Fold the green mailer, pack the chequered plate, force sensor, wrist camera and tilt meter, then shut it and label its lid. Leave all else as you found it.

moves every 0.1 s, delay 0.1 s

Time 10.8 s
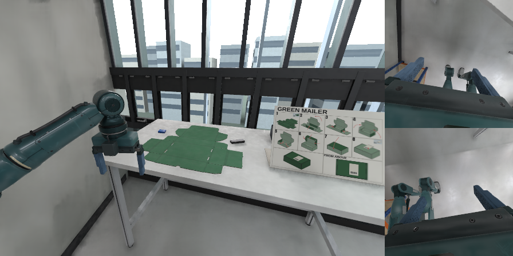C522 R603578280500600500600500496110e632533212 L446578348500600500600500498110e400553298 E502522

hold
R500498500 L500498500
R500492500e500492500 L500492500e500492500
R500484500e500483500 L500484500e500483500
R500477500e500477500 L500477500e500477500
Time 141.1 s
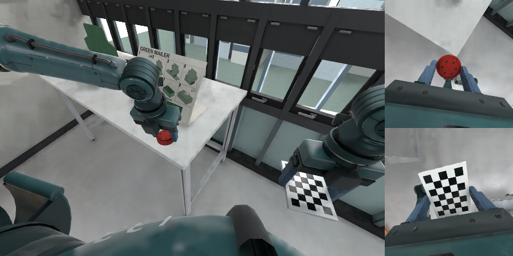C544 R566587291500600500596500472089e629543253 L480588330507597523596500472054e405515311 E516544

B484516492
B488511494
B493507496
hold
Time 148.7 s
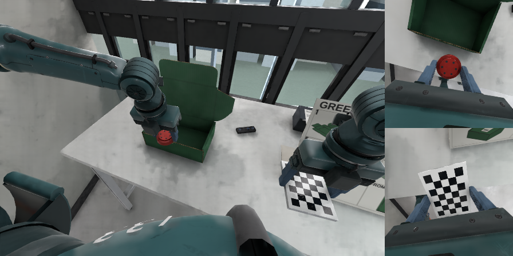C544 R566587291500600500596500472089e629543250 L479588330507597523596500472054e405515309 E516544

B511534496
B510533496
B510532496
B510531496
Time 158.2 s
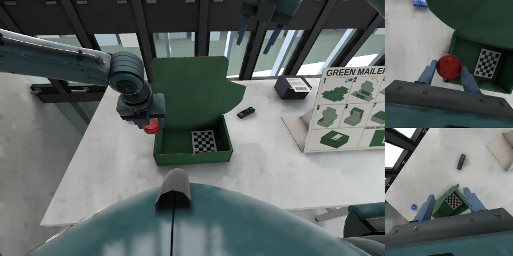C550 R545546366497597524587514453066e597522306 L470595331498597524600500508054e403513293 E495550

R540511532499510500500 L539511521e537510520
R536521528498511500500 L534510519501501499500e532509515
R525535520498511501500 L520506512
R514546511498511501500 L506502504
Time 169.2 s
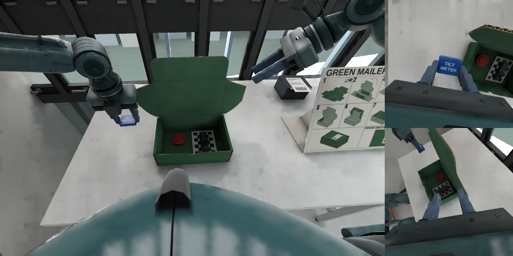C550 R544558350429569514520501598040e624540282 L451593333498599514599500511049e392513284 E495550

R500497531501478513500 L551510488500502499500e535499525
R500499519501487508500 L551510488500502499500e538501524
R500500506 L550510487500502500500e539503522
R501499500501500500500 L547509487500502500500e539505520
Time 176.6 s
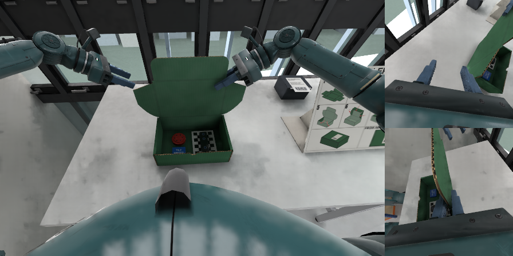C550 R519574359418558495494500600013e606552300 L445580371567566535547500411057e384535281 E495550

L514500499504500493500
L525500495506501488503
L524500483506501488500e491514489
L515500473505501491500e485509480
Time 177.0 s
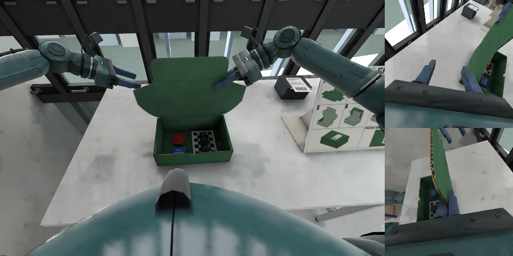C550 R519574359418558495494500600003e606552300 L452581369574555538546500411060e383539280 E495550

R500502500 L510500467503502494500e484504478
R500504500e500502500 L511501466502505496510
Re500500500 L519500472501509497500
L528500480501513497504
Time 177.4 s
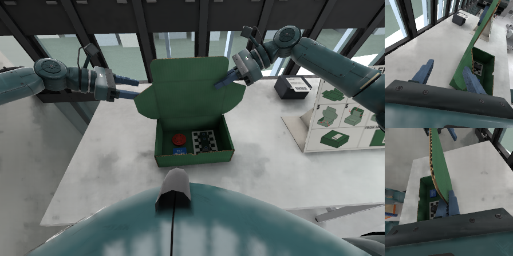C550 R519574358419558493491500600003e606552301 L457580356580547537542501409069e377541272 E495550

L536500488501516496500
L538500496501516495489e519521523
L535500502500515494500e524527525
L531501506500513494477e526526524
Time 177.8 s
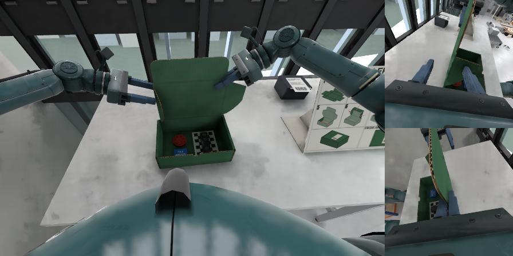C550 R519574359419558493492500600003e605552301 L471580352589542520522500402063e381546277 E495550

L523501507501510495500e521519517
L514500506501506496478e515514511
L508500504500504498500
L505500503500503498479
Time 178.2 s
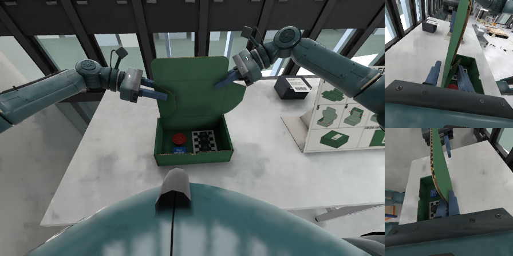C550 R519574359418558495494500600003e606552300 L479580354593535508509500400032e390555285 E495550

L503500502
L501500500500501499479e502505500
L501500500500500500500e501505499
L501500500
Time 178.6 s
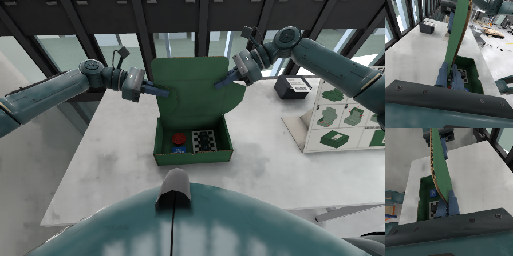C550 R519574359418558495494500600003e606552300 L480580354594534505506500400008e392557286 E495550

hold
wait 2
R499503500500499500514 L501502500
R499503500500499500523 L501504500
R499502500
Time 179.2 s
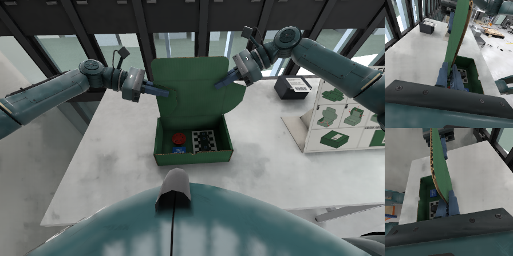C550 R519574359418558495494500600004e606552300 L480580354594534506506500400008e392558286 E495550

R502497500500500500514
R514489501
R527480502
R535475503
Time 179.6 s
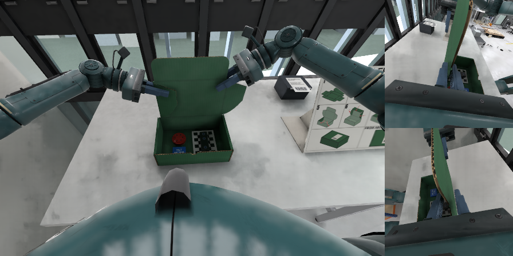C550 R521573359419558495493500600027e607552300 L480580354594534505506500400008e392558286 E495550

R536475504500500500505e512487491
R536479506499502500500e511488491
R535485510499504499509e509489492
R528504518500510497500e506496495
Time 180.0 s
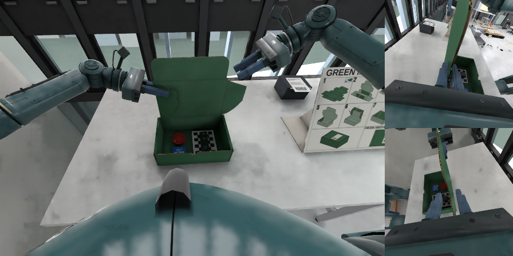C550 R537562360418557496495500600032e612547296 L480580354594534505506500400008e392558286 E495550

R519523526500516496509
R515534530499519495500
R513534531499519496507
R505530526500517499500
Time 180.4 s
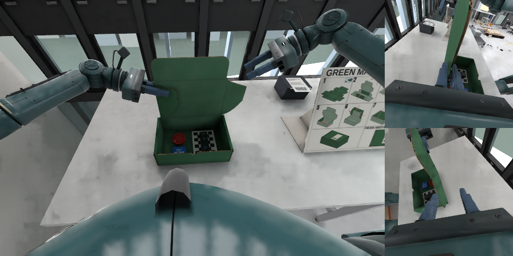C550 R546569370422562512515501599050e614547294 L480580354594534505506500400008e392558286 E495550

R495525518502514503500
R485515502503508508500
R481505486504502511503
R487500475504499510500e516505478
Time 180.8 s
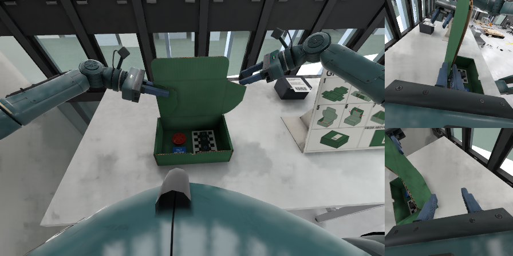C550 R545579377424558528534500594057e614552292 L480580354594534505506500400008e392558286 E495550

R494499469503498507504
R494500467501496505500
R489500469500493504508 L500504501
R480500475501489503500
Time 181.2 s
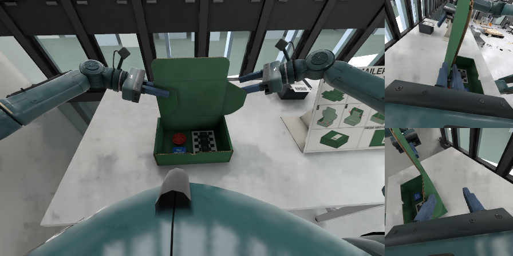C550 R541579365417548528532500595063e621553283 L480580354594534505505501400008e392558286 E495550

R470500481501485503500
R465500489500484504500
R465500495500485505487e478511525
R468500500500487506500
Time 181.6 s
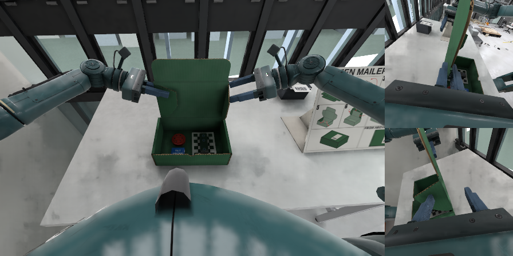C550 R530579358411544513515500599071e618557286 L480580354594534503503500400008e393558287 E495550

R473500503500489505476
R481500504500492504500
R488500504500495503479
R493500502500496503500
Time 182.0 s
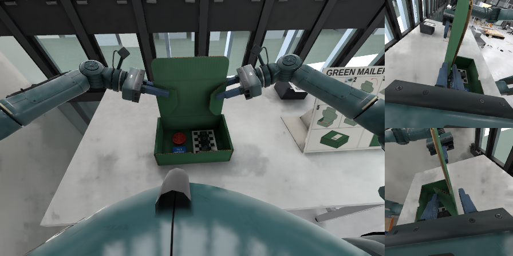C550 R520579358407537498498500600044e609561295 L480580355594533506506500400008e392558286 E495550

R496500502500497502480
R498500501
R499500501500500500480
R499500499
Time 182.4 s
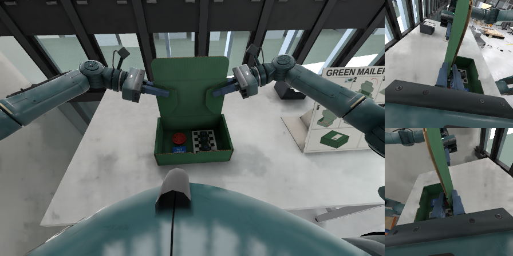C550 R517579358406535494493500600015e606562297 L480580355594533506506500400008e392558286 E495550

hold
hold
hold
hold
L500503500500499501515
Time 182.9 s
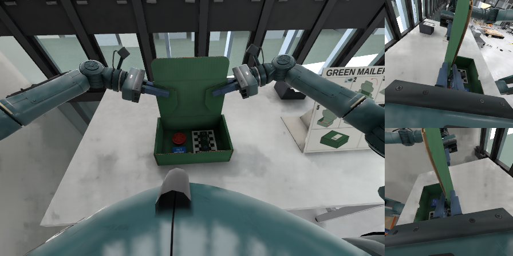C550 R517579358406535494493500600009e606562297 L480580354594533505506500400008e392558286 E495550

L500502500500499501514
hold
L498498500500498501508
L486499496499491503500
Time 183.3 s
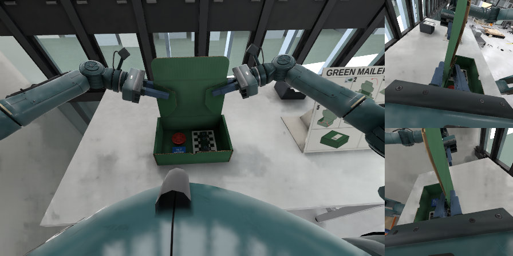C550 R517579358406535494493500600008e606562296 L480581354594534506506500400022e392558286 E495550

L472500492498484506500
L461500489498481508500e465480465
R500500498501500501500 L457499490498482509503e468475464
R501501492508500501500 L458494488499484512500e473470466
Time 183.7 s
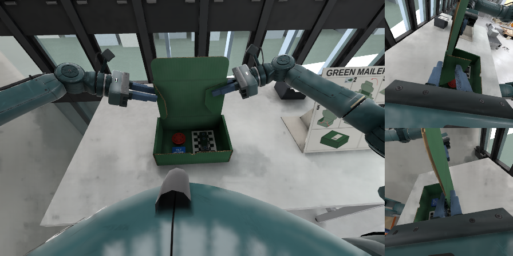C550 R517579358406535494493500600008e606563296 L468580351587543526529500404033e382553276 E495550

R501502485515500502500 L463487485499488515509
R502504482519500502500 L476476477501494520500
R502505482519501502500e518502478 L489468471502500525508
R502506482520501502500 L506467468503503527500
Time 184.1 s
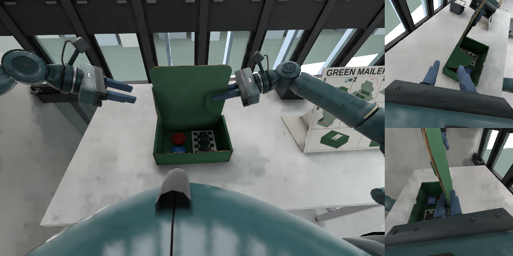C550 R518580351406534501493478597008e611564291 L454572342569562538541510409046e372540263 E495550

R502508483520500502500 L519472469502503526506
R502509483519500502500 L531478471502502525500
R502510483519500502500 L538482474503502524504
R502511484520500502500 L542486477503502522500
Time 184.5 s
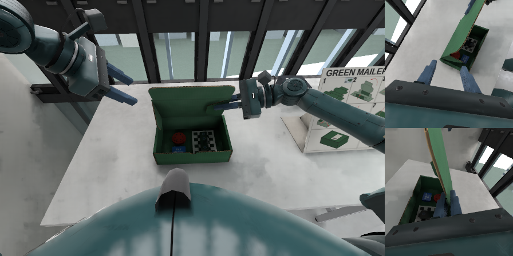C550 R518583344405530511495451587008e618566282 L464561330543582538531527409059e375527267 E495550

R501512485520500502500 L545490481502502521500e549458544
R501513486519500502500 L548497489501502519500e560460543
R501512488517500502500 L550504496501502517500e567467539
R501507493510500502500 L550508500502502515500
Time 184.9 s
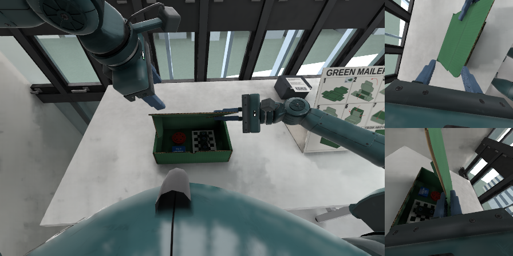C550 R518588338405524519495428569008e621569273 L483557324519590540518537409060e396510286 E495550

R501502498504500501500 L550509501502502514500
L547509502502502513500
L540508502501501512500
L524504501501501507500
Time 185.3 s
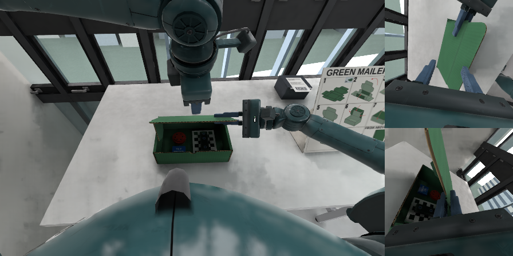C550 R519590336405523521495424565008e621571270 L504561324501591542508542409060e426502298 E495550

L508501500
L500500500
hold
L500502500
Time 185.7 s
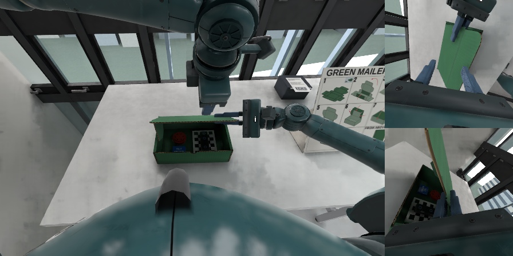C550 R519590337405523521495424565008e621571270 L508562325497591542506542410060e435501299 E495550

L500511503500501500500
L500522505500503500500
L500527499e501510505
L500526492500501500504e503507504
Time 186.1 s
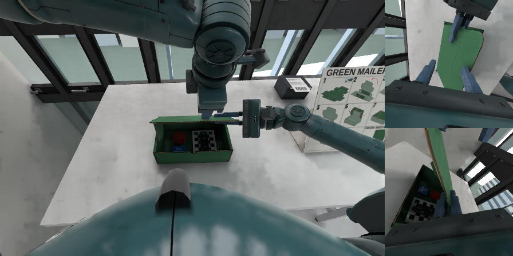C550 R519590336405523520495424565008e621571270 L508568326498591542503542409060e435504300 E495550

L500528492501500500500e505508504
L500531497502500500500
L500531505503500500500
L500528513504500500492
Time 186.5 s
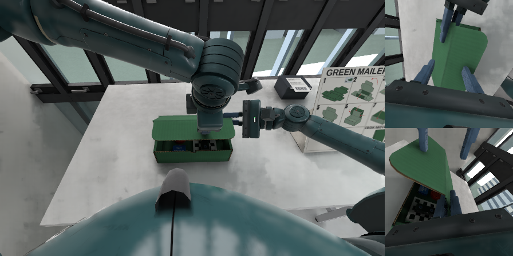C550 R519590337405523521495423564008e621571270 L508579323499590544503544410064e436507302 E495550

L499523520505500500500
R499499497501498501500 L499519523506500500492
R498504493506498501500e500504495 L499516515506500500500
R499509490511498502500e500508490 L500514503506499500500
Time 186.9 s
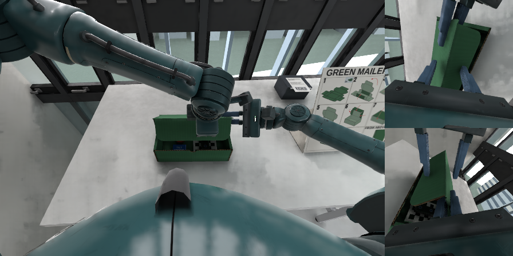C550 R519590337405523522496423563008e621571270 L508589330499587549503549413055e438513304 E495550

R499511489514498502500e498513486 L500513496506499500500
R499511489515499501500e495519483 L500513495506500500500
R499512491514499501500e492524481 L500512495506500500500
R499513492514499501500e489527480 L500511495505499500500
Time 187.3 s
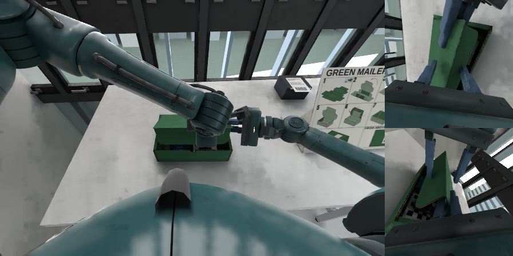C550 R519594334405517526496412547008e621575265 L507595327499584555502555416055e441516305 E495550

R499514493515499501500e486529479 L500511493504499500500
R500513494514499501500e484527479 L500511492
R500509496509499501500
L500502499501500500500
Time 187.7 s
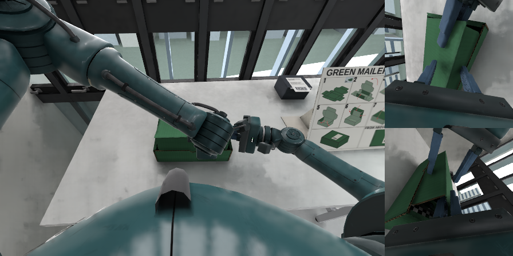C550 R519600332405512527496404529008e616586257 L508600324498581558503558419055e444518306 E495550

L500500500
hold
R500501498501500501514 L500500499500500500495
R500501498501500501503 L498500496496501500500
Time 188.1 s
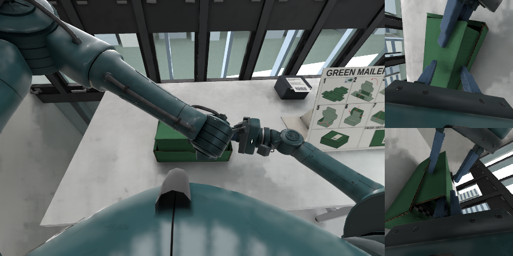C550 R519600331405512528496404528009e615587255 L508600324498581559503559419054e445519306 E495550

R500500499500499501509 L496501493493502500500
L497501494495502500500
R500500500500500500500
hold
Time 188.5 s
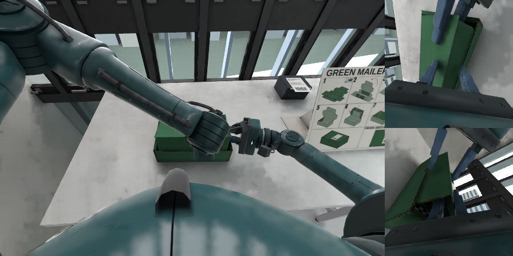C550 R519600331404511527497404528022e615588255 L507600322500585553501553415050e442519306 E495550

R502499500
R514495499496503501500e505497489 L500500500
R528491496493505501500e509495477
R537491492495504501500e508495469
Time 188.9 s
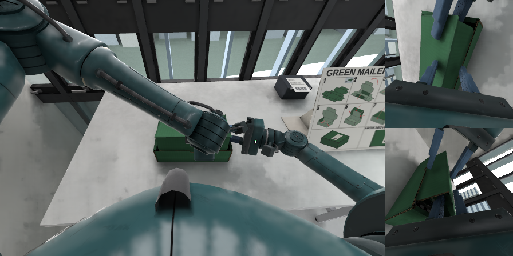C550 R523599331405511529499405531022e615587253 L507600322500585553501553415050e442519306 E495550

R540493490496502500500e506495469
R532494497486502500500e514482488
R523493507473504499503 L499502499498500500503
R516490514463505498500 L495506496492500500500
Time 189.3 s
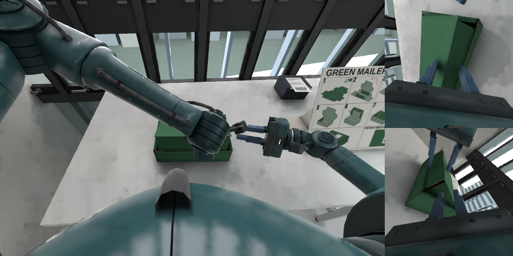C550 R537596329406516531500411547022e620583243 L507600322500585553501553415050e442519306 E495550

R512489516459505498503 L491510493487500500503
R511489518457506498500 L489513491484500500500
R512490517457506498500 L489513491484500500500
R512489516456507498500 L490514492486500500500e487507500
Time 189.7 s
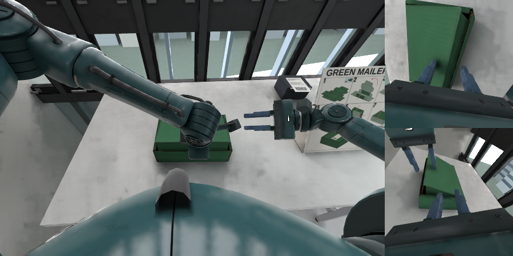C550 R543591336410536523504453588028e628566255 L503604319500593537501537407056e436521307 E495550

R511488515458508496500 L491514493489500500500
R509489514464514490500 L494510496494500500500
R508492513470520482503 L498507498
R508494510477524476500 L500506499
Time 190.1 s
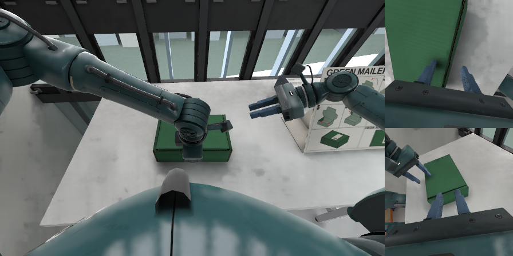C550 R548586342417555513520507598028e626561267 L500609316500597524501524403056e432524306 E495550

R508495508482524473500 L500506500
R507495506486521476500 L500504500
R505495505489517482500
R504498503494510490500
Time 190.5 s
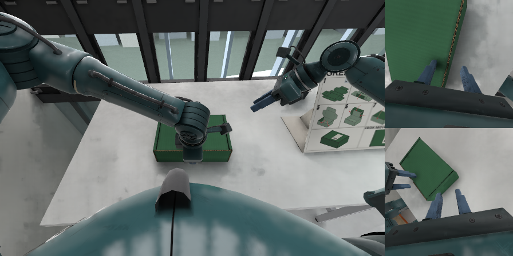C550 R551584345447583517554517582031e624556276 L500611316500597525501525403056e432525307 E495550

hold
hold
R499500500
hold
L500502500
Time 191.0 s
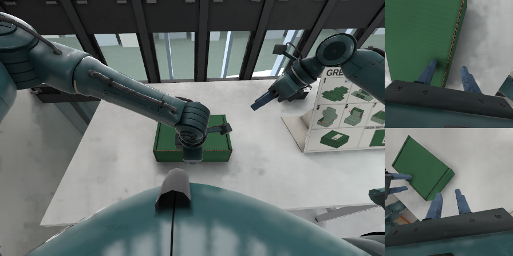C550 R551583345453586517559517579031e622556279 L500611316500597525501525403056e432525307 E495550

L500505500
hold
hold
hold
R494496488503492498494 L499489500
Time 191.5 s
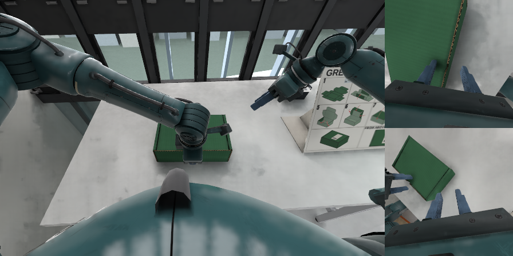C550 R551583345453586517559517579031e622556280 L500611316500597525501525403056e432526307 E495550

R489491476506485497487 L497475499499500500491
R486488469509481497500 L492466497
R485488468509480497494 L486466495499500500487
R485489470508481497500 L483467494
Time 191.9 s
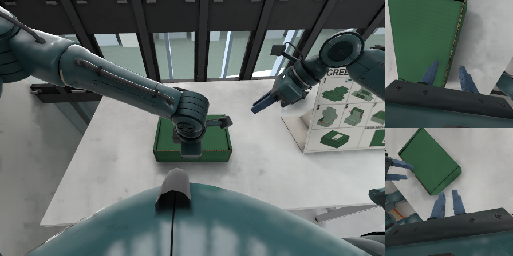C550 R547580337453587516545508589018e624554278 L499603316500597525501525403047e429521305 E495550

R487490473507483498500 L482468494500500501492e480476488
R493494484505490499500 L483470494
L485473495
R500500500 L491484497
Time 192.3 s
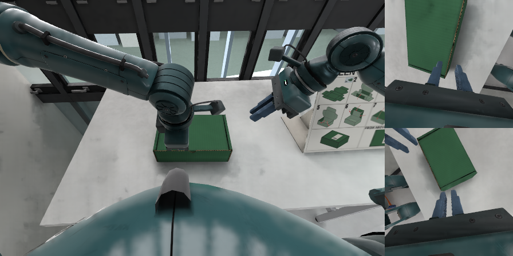C550 R542576326452587514523497597012e625553276 L491589313500597524501524403030e420512301 E495550

R500500500499500500500
L500500500
hold
hold
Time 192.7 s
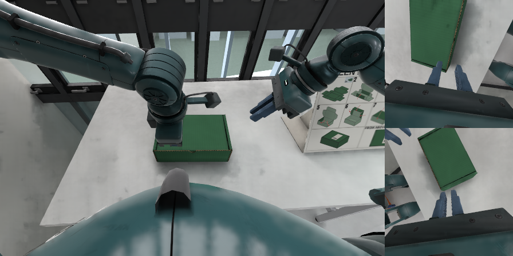C550 R542576326452587513523497597012e625552276 L489584312500597524501524403030e417510299 E495550

L501500502500500499500
L505501506501501496500
L509501513502502492500
L512500521503503488500e488508498
L515498528505504485500e484509497
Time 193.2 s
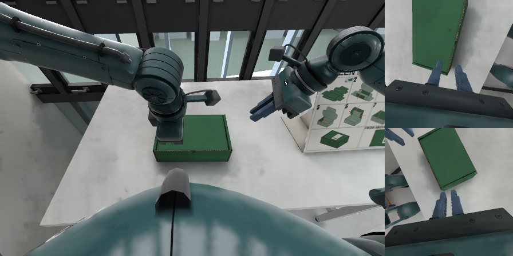C550 R542576326452587513523498597012e625553276 L491585315506597526501526403030e416511299 E495550

L516496534507505482500e482512496
L514493541510505480500
L510490547513506479500
L504487551516507480500e474521491
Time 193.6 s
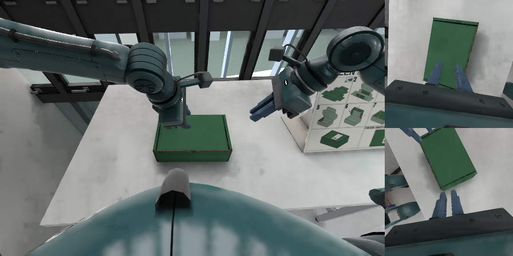C550 R542576326452587513523498597012e625553276 L497583329531589534502535406030e408517297 E495550

L495485554520508481500e473520488
L486484553523508483500e473521486
L476484550525507485500e471525483
L468486543527507488500e471524480
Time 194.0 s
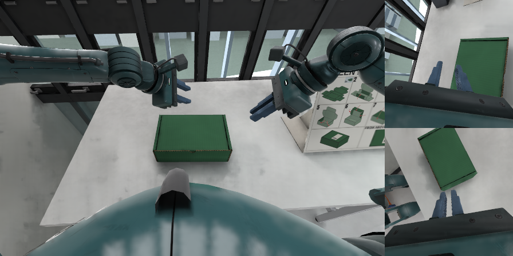C550 R542576326452587513523497597012e625553276 L495578351557565550505558419030e398526293 E495550

L461488536528507492500
L457493527528507496500
L455497518526507498500
L455501509524507500500
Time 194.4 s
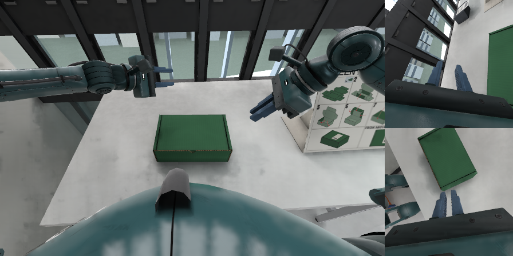C550 R542576326452587513523498597012e625552276 L480573367569535563506585447030e387535284 E495550

L458504502522507502500
L462507497519506504500
L467508493516506504500
L473508491513505504500
